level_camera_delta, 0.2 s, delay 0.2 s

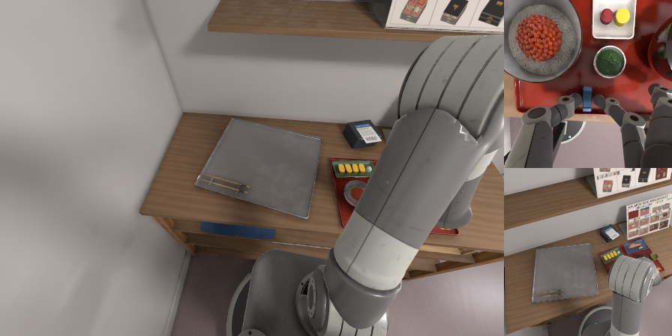R 473 735 279, 2 97 24, 100 0 -8, 20, tips 0 -24 176, 30 109 168, 0 20 179, -30 112 166. Base. Camera 766, 0 82 57, 100 0 0

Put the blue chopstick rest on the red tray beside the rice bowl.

R499494500500500500501t500500500i500500500m500500500r500496503 B500500500
